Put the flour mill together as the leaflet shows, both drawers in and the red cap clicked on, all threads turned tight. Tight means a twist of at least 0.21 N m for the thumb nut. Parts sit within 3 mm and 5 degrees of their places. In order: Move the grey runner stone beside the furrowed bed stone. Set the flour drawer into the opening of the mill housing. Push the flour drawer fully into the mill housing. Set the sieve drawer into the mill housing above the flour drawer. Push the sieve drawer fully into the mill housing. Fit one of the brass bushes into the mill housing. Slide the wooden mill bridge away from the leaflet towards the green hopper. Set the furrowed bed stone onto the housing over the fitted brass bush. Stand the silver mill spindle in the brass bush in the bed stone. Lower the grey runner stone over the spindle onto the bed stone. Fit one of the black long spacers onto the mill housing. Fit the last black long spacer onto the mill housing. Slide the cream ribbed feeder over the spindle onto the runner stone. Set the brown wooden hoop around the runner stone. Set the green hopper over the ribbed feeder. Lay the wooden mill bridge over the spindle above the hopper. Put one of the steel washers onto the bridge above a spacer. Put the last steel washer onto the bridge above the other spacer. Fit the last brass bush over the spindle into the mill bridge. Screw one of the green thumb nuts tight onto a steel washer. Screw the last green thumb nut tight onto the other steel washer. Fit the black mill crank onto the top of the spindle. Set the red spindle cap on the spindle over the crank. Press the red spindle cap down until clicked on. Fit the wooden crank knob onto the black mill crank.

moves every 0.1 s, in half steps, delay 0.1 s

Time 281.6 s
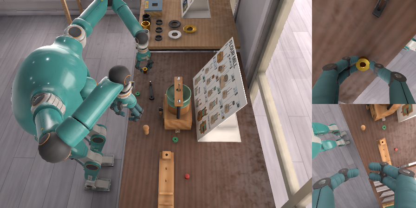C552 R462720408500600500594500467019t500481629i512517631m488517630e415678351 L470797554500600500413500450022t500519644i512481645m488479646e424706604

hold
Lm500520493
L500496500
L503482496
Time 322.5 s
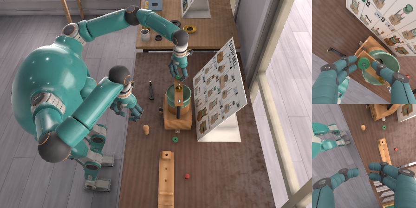C552 R462720408500600500594500467019t500481629i512517631m488517630e415677351 L517745486500600500566500425033t500525645i512475647m488475647e464692539

L501500502501388502500
L501498502500388500500
L499502503501388502500
L499500503501388502500
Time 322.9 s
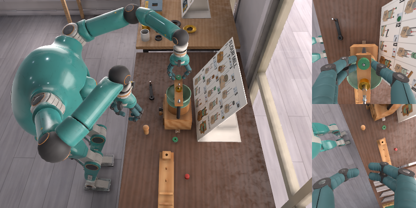C552 R462720408500600500594500467019t500481629i512517631m488517630e415677351 L517745487500600500600500500033t500525645i512475647m488475647e463690539

L500500500501388502500
L500500500501388502500
L498500501501388502500
L498498501501388502500e493480495
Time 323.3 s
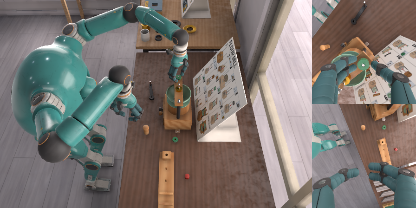C552 R462720408500600500594500467019t500481629i512517631m488517630e415677351 L517745487499600500567500574033t500525645i512475647m488475647e462688538

L498500501500388500500
L497500499500396500500t500496500i500505499m500505499
L498500501501434502500t500495500i500506499m500506499
L500500500i500506500m500505500
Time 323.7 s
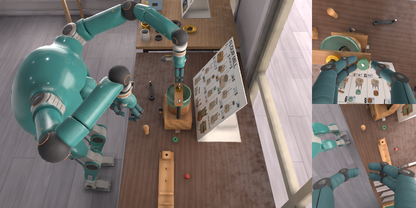C552 R462720408500600500594500467019t500481629i512517631m488517630e415677351 L516745487500600500491500600032t500524645i512476647m488476647e461684538

Lt500495500i500505500m500501500
Lt500495500i500504500m500499500
Lt500499500i500501500m500501500
Lt500491496i500508497m500510497
Lt500481491i500515494m500517494
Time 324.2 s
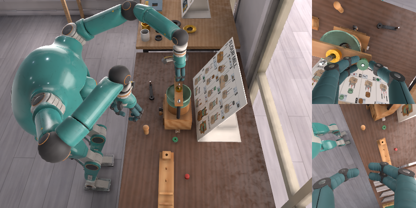C552 R462720408500600500594500467019t500481629i512517631m488517630e415677351 L516745487499600500482500598022t500519646i512482647m488479647e461684537

Lt500477489i500519492m500520493
Li500517493m500518493
Li500517493m500519493
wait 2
L501498502499546498500
L503498501499592498500
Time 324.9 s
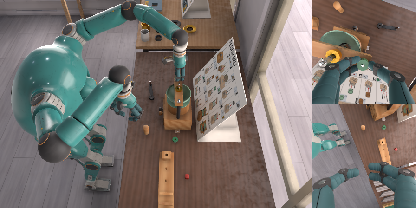C552 R462720408500600500594500467019t500481629i512517631m488517630e415677351 L516745487499600500482500598018t500517645i512484646m488481646e461684537

L502500499499610498500
L502500499499610498500
L501498497499612498500i500516494m500517494
L501498497500612500500
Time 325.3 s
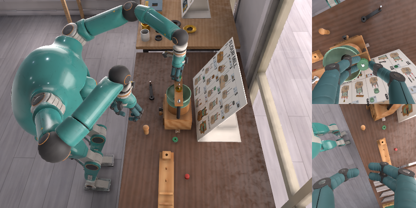C552 R462720408500600500594500467019t500481629i512517631m488517630e415677351 L517745487500600500554500584018t500517645i512484646m488481646e462687538

L500498496499612498500
L498500496499612498500
L498500496499612498500
L496498496499612498500t500479490i500515494
